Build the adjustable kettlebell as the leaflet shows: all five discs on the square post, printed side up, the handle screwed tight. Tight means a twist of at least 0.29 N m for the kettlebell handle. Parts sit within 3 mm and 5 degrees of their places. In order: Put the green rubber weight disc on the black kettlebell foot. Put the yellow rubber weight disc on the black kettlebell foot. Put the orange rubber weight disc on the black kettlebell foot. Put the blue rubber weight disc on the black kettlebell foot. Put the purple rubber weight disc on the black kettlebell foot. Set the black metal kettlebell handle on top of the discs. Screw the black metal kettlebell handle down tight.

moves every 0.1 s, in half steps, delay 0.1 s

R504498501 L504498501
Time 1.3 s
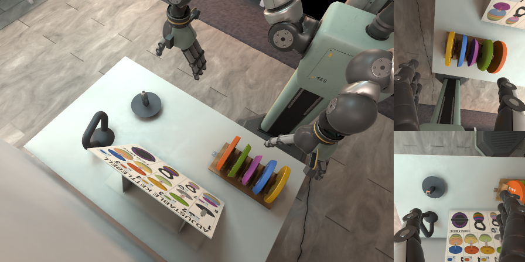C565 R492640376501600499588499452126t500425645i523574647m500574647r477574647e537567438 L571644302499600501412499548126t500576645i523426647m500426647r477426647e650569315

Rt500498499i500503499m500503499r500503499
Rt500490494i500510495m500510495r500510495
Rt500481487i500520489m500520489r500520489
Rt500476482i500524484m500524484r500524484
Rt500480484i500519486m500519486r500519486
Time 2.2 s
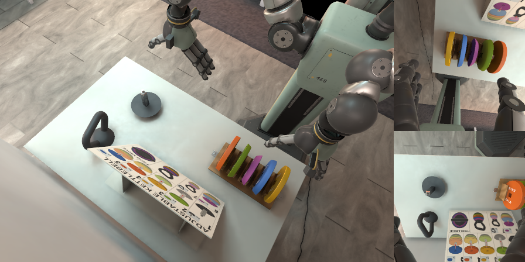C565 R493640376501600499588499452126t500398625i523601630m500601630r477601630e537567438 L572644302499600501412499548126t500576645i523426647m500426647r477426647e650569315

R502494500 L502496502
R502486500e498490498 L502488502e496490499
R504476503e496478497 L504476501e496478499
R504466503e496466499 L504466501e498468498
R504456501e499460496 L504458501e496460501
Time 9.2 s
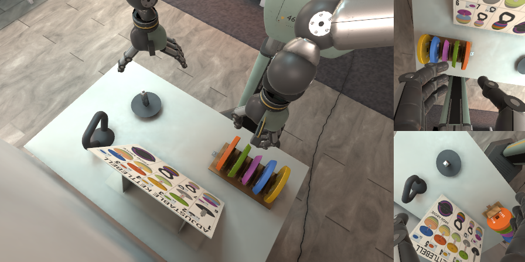C565 R474639368500600500596500528126t500407633i523591635m500591635r477591635e470532436 L541633314500600500413500550047t500539645i523475647m500475647r477475647e613534308

R486566520498472500500 L513548506t500488500
R482564523498472500500 L515548507500502500500t500497500
R475560526500474502500 L515546509500504502500t500491497i500506498m500506498r500506498
R471558528500474502500e484526497 L515546509500504502500t500498500i500501500m500501500r500501500
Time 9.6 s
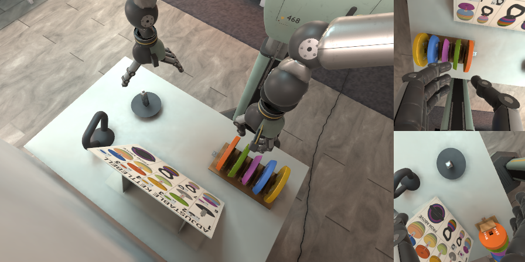C565 R471654372501600500588500548126t500407633i523591635m500591635r477591635e464539435 L543644315500600501414500551032t500528645i523478647m500478647r477478647e612540305

R471558530500474500500e484528499 L515548507t500495500
R469556529500476500500e483532503 L513548504500502500500t500492498i500503499m500503499r500503499
R469556529500476500500e483534503 L513548506500504500500t500499500i500499500m500499500r500499500
R466554531500476500500e485534504 L513548506500504500500t500499500i500499500m500499500r500499500
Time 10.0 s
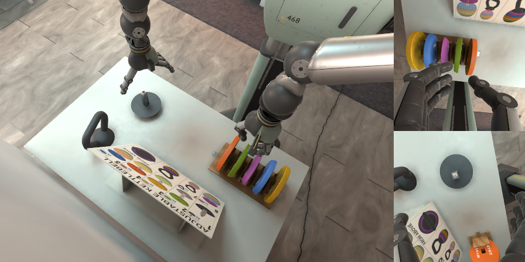C565 R463669379500600500575500566126t500407633i523591635m500591635r477591635e460547436 L546656316500600501416499553022t500522644i523481646m500481646r477481646e610547301

R469552529500476502500 L513546506500504500500t500501501
R473548526500478502500 L513546506
R483536519500484500500 L513546508500502500500i500499500m500499500r500499500e485524495
R487522514500490500500 L513542506500504500500
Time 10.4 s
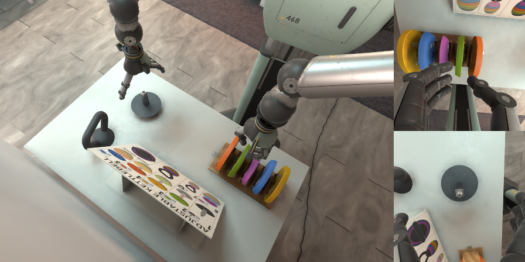C565 R456679384500600500564500577126t500407633i523591635m500591635r477591635e458552436 L548665317500600501417500555024t500522645i523480646m500480646r477480646e609551299

R495510507 L512532504
L508520503
hold
L504500501
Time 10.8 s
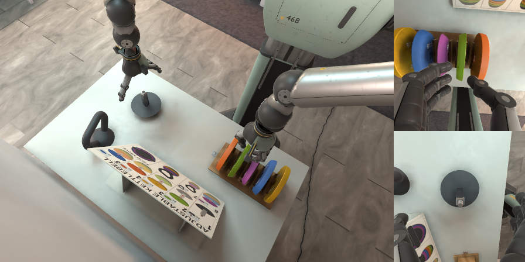C565 R454683386500600500561500579126t500407633i523591635m500591635r477591635e457555437 L549673318500600501418500557025t500522645i523479646m500479646r477479646e607555298

hold
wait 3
R504496503 L504498503
R504494503
L504496501
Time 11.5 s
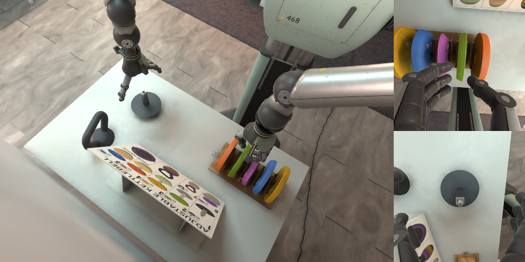C565 R454683386500600500561500579126t500407633i523591635m500591635r477591635e457554437 L550673318500600501418500557025t500522645i523479646m500479646r477479646e607555298

hold
R504498501
L504500503
L504504503
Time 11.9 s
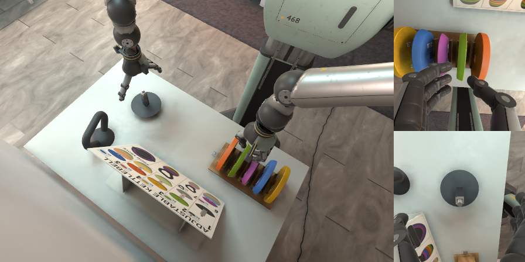C565 R455682386500600500561500579126t500407633i523591635m500591635r477591635e457554437 L550673318500600501418500557025t500522645i523479646m500479646r477479646e607555298

L502510502
L500520500
L498532500
L498538500500502502500
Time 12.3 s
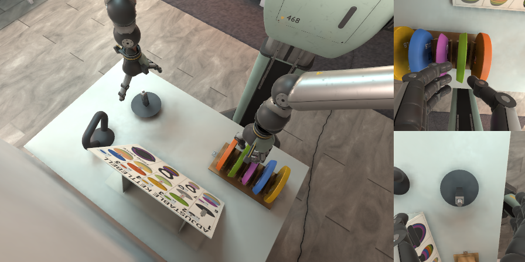C565 R455682386500600500561500579126t500407633i523591635m500591635r477591635e457554437 L549676318500600500418500557025t500522645i523479646m500479646r477479646e606557298

L498540500
L500536502
L500530502
L502526502
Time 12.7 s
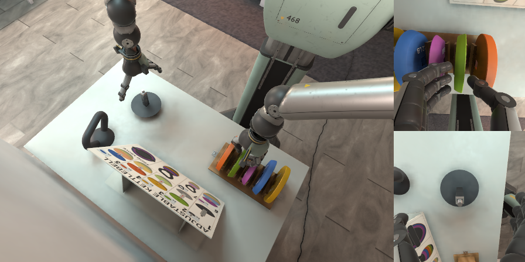C565 R455682386500600500561500579126t500407633i523591635m500591635r477591635e457554437 L548685318500600500418499557025t500522645i523479646m500479646r477479646e603563297

L504522501
L502516500
L502510500
L502506500
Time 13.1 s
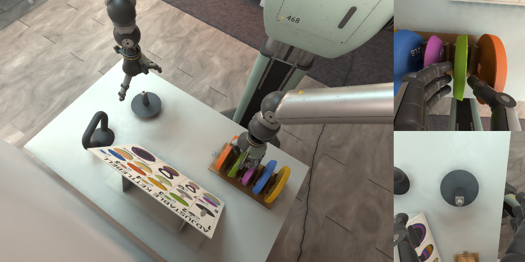C565 R455682386500600500561500579126t500407633i523591635m500591635r477591635e457554437 L548689317500600500418499558025t500522645i523479646m500479646r477479646e602567297

hold
L502502502t500501500
L502502502498500498500
Lt500502501
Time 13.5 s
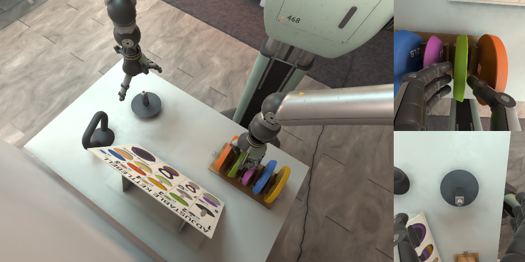C565 R455682386500600500561500579126t500407633i523591635m500591635r477591635e457554437 L548690317499600501418499558024t500521644i523479646m500479646r477479646e602568297

hold
R506496499 Lt500498500i500503500m500503500r500503500
R511494494497500495500 Lt500496500i500504500m500504500r500504500
R519490483490500488500 Lt500496500i500504500m500504500r500504500
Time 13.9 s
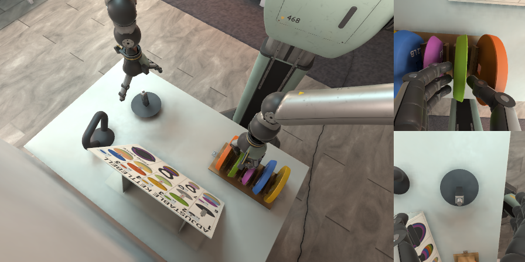C565 R455682385501600499561500579126t500407633i523591635m500591635r477591635e457554437 L548690317499600500418499558022t500521645i523480646m500480646r477480646e602568297

R531484473485500481500 Lt500496500i500504500m500504500r500504500
R540480468484500477500 Lt500496500i500504500m500504500r500504500
R542480465480498474500 Lt500496500i500499500m500505500r500504500
R545480463480500474500 Lt500495498i500503499m500502499r500502499
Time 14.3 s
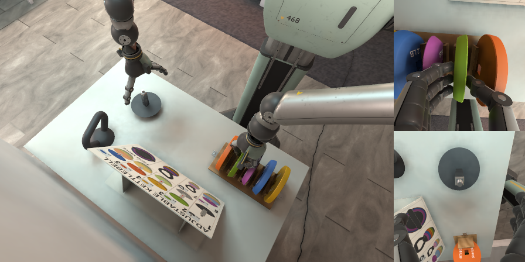C565 R463678378518597487560500580126t500407633i523591635m500591635r477591635e458556443 L548690317500600500418500558015t500517645i523484647m500484647r477484647e601568297

R545480461480500472500 Lt500482491i500510496m500509496r500509496
R545480461480500472500 Lt500471483i500517493m500516493r500515493
R543480461478500474500 Lt500469481i500518492m500518492r500518492
R543480461478500474500 Lt500470482i500518493
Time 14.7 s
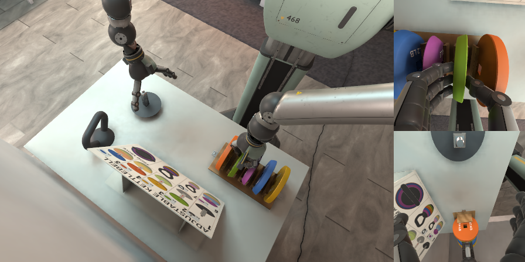C565 R472675370534590474560500580126t500407633i523591635m500591635r477591635e458559446 L548690317500600500418500558012t500515644i523485646m500485646r477485646e601568297

R545482463480500472500
R545482463480500472500
R545482461480498474500
R545482461480498474500 L504494503
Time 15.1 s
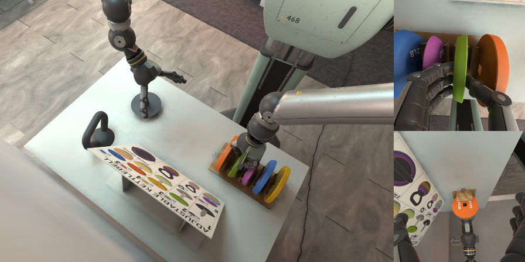C565 R481670361551577462560500580126t500407633i523591635m500591635r477591635e457565449 L548690317500600500418500558011t500514644i523485646m500485646r477485646e601568297

R545482461478500472500 L504490503
R545482463480500472500 L502480500
R547482461480500474500 L502464500
R547482461480500474500 L502444500
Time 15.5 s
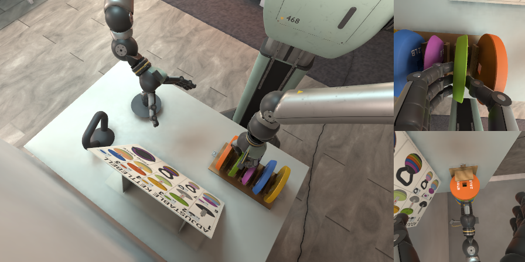C565 R491666351566558452559499581126t500407633i523591635m500591635r477591635e456576451 L548688317500600500418500558011t500514644i523485646m500485646r477485646e601567297

R547482463480500474500 L502422500
R549480462478500474500 L502408500e520440512
R549482462478500474500 L502402502e524436514
R547482461480500472500 L502396502e530434515
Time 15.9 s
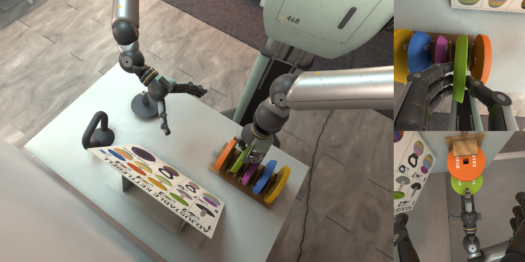C565 R501662342575536445559500581126t500407633i523591635m500591635r477591635e455590451 L548673317500600500418500558011t500514644i523485646m500485646r477485646e605557298

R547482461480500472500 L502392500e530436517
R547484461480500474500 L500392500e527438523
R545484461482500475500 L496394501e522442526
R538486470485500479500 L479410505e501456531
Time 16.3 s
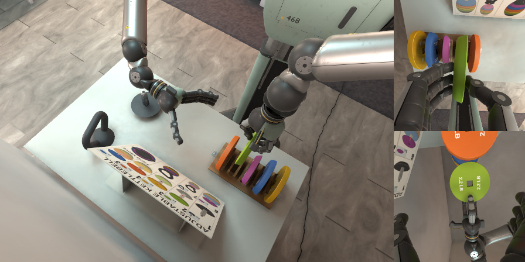C565 R510658333580512442559500581126t500407633i523591635m500591635r477591635e458609449 L548651318500600500418500558011t500514644i523485646m500485646r477485646e612543302

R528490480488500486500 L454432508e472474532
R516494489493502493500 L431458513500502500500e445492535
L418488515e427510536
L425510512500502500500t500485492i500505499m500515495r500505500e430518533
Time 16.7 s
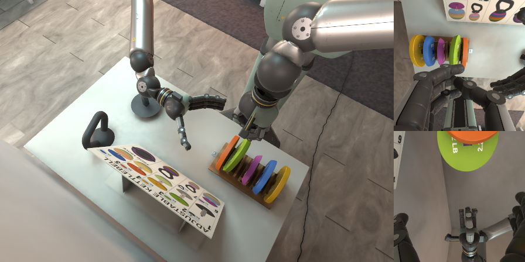C565 R515656329581500441559500581126t500407633i523591635m500591635r477591635e461620446 L536638320500600500419500558000t500498636i523500640m500489644r477500639e608536309

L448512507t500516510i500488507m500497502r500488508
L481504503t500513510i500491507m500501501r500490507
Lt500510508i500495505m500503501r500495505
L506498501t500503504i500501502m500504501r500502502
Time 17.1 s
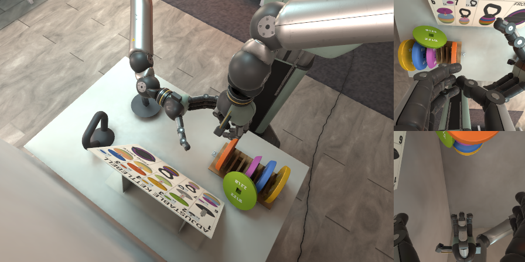C565 R515656329581500441559500581126t500407633i523591635m500591635r477591635e461620446 L526640321500600500419500559000t500505643i523493646m500487646r477493646e598539314

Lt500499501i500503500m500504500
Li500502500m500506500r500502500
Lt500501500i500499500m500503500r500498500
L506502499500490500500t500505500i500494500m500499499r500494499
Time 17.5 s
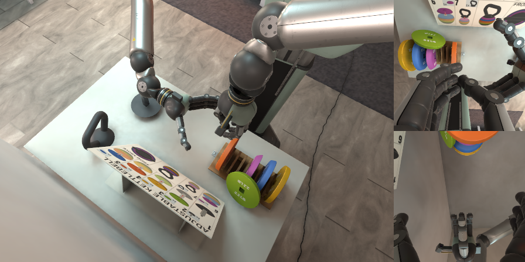C565 R515656329580500441559500580126t500407633i523591635m500591635r477591635e461620446 L527640321500600500419500559000t500507645i523496646m500491647r477496647e598539314

L511504498500476498500t500508500i500491500m500495499r500491500
L515512492500452498500t500511500i500489500m500491499r500489500
L518518489501430496500t500512500i500488500m500489500r500488500
R504498501 L520522487501416494500t500510500i500491500m500491500r500491500
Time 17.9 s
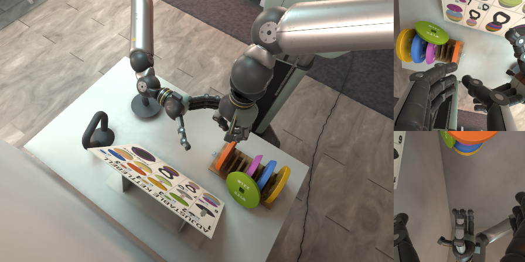C565 R515656329580500441559500580126t500407633i523591635m500591635r477591635e461620446 L528642320501600501406501535011t500515645i523486646m500486646r477486647e598541312

L522526488501408494500i500494500
L524526488503406494500
L523524486503406496500
L525526484503404496500
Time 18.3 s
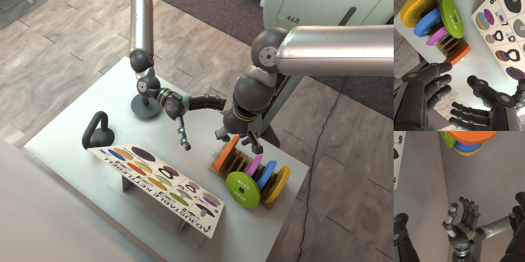C565 R515656329580500441559500580126t500407633i523591635m500591635r477591635e461620446 L533648317504600505406506467026t500523645i523479646m500479646r477479647e600550305

L525526486505404497500e525530472
L525526486506404499500e533522473
L527526486506404499500e540534468
L527526486506406499500e544546465
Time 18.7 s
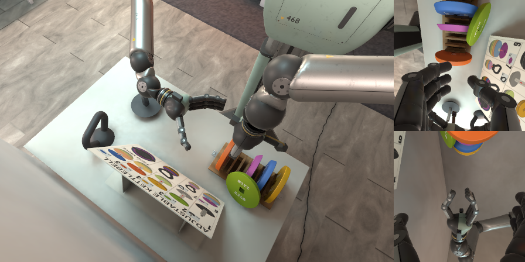C565 R515656329580500441559500580126t500407633i523591635m500591635r477591635e461620446 L537654313500599511452510413026t500523645i523478646m500479646r477479647e607557298

L525526486506406501500e548548466
L525526486506406503500e554546469
L526526488505406505500
L526524490503404507500
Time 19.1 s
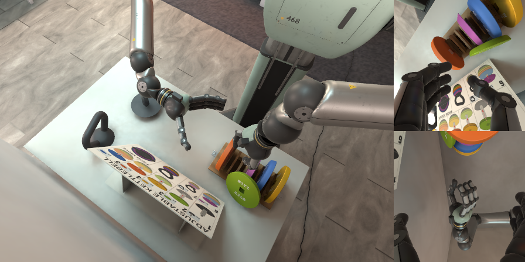C565 R515656329580500441559500580126t500407633i523591635m500591635r477591635e461620446 L542660310491599513520515403026t500523645i523478646m500479646r477479647e618567290

L524524488503404507500
L524526488503404507500
L524526488503404507500e534532492
L524526490501404506500
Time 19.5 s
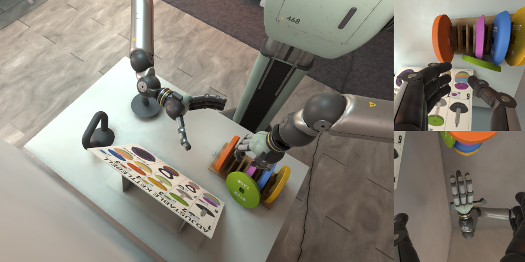C565 R515656329580500441559500580126t500407633i523591635m500591635r477591635e461620447 L547666306479598504579519441026t500523645i523478646m500479646r477479647e630577286

L524526490499404508500
L524526490497404508500
L522524488497406506500e479498503
L520524489497408506500e460470507
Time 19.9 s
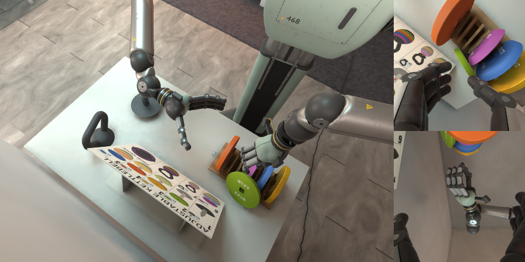C565 R515656329580500441559500580126t500407633i523591635m500591635r477591635e461620447 L551672303478597488597523508026t500523645i523478646m500479646r477479647e633583285

L520522489495412507500e452474510
L517518493495430505500e458494509
L513512494497450504500e466494508
L509506497500472502500e481494505
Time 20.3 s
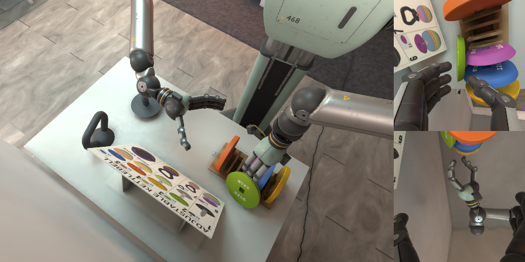C565 R515656329580500441559500580126t500407633i523591635m500591635r477591635e461620446 L555677301485595474576528559026t500523645i523478646m500479646r477479647e625579286

L504500499e491494503
hold
hold
L502504498500500500500
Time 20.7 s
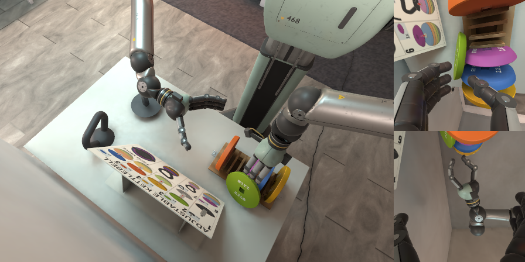C565 R515656329580500441559500580126t500407633i523591635m500591635r477591635e461620446 L555677300487595473571528565026t500523645i523478646m500479646r477479647e622578287

L503512494502498498500
L504522490504496499500
L502528486504496499500
L502530486504496499500
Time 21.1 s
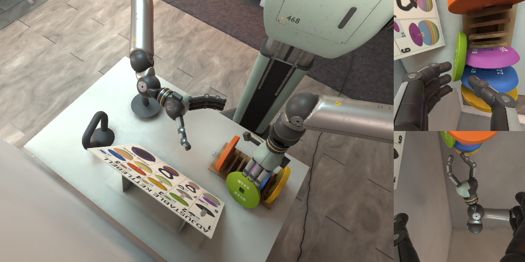C565 R515656329580500441559500580126t500407633i523591635m500591635r477591635e461620446 L555681299489596474570526567026t500523645i523478646m500479646r477479647e622580287

L502530488
L501526492
L501522496
L501520496
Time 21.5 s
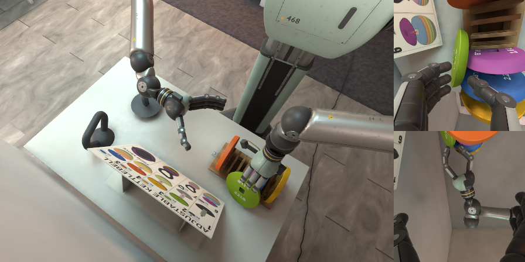C565 R515656329580500441559500580126t500407633i523591635m500591635r477591635e461620446 L555687296490596476569524568026t500523645i523478646m500479646r477479647e623585287

L501520496502500500500
L501520496
L501518496
L500512498
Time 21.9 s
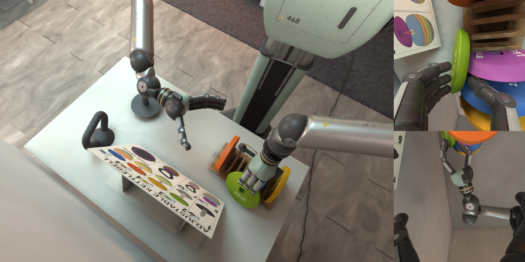C565 R515656329580500441559500580126t500407633i523591635m500591635r477591635e461620446 L555692295490597477569524568026t500523645i523478646m500479646r477479647e622588287

L502508500
L502502500
hold
L502498500
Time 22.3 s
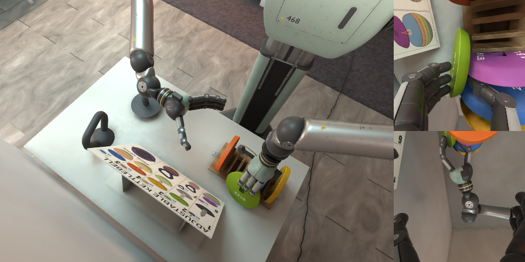C565 R515656329580500441559500580126t500407633i523591635m500591635r477591635e461620446 L554694294490597477569524568026t500523645i523478646m500479646r477479647e622589287

hold
Lt500498500i500501500m500501500r500502500
L502498500t500495500i500505500m500504500r500505500
hold
Lt500495500i500505500m500504500r500505500
Lt500495500i500505500m500504500r500499500
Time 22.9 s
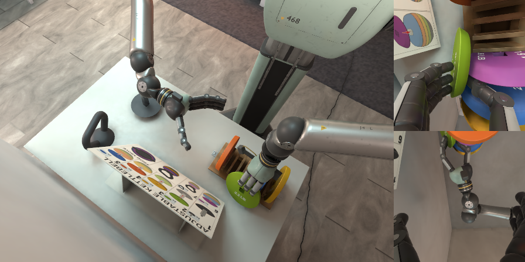C565 R515656329580500441559500580126t500407633i523591635m500591635r477591635e461620446 L554694294490597477569524568019t500519645i523482646m500482646r477482647e622589287

Lt500495500i500505500m500504500
Lt500501500i500505500m500504500
Lt500494498i500503499m500503499r500504499
Lt500481491i500509496m500509496r500512496
Lt500469483i500515493m500515493r500518493
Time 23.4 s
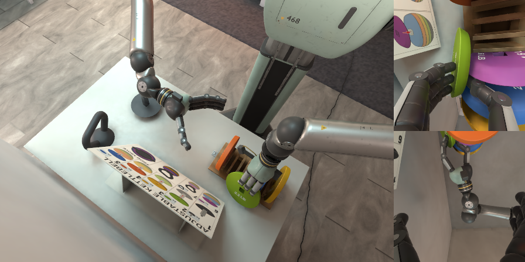C565 R515656329580500441559500580126t500407633i523591635m500591635r477591635e461620446 L554694294490597476569524568015t500517645i523486647m500484647r477482647e622589287

Lt500467480i500517492m500518492r500518492
L502496500i500517492r500518493
L500496500
Le494492501
hold
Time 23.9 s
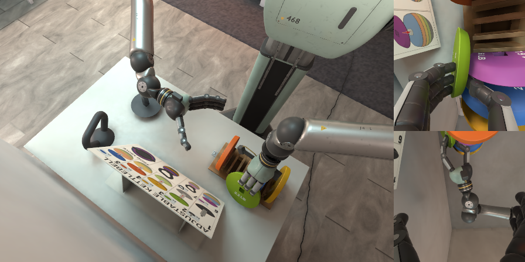C565 R515656329580500441559500580126t500407633i523591635m500591635r477591635e461620446 L554694294489597476569524568012t500515644i523487646m500485646r477484646e622589287

hold
hold
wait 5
L502496500
L500494500500500498500
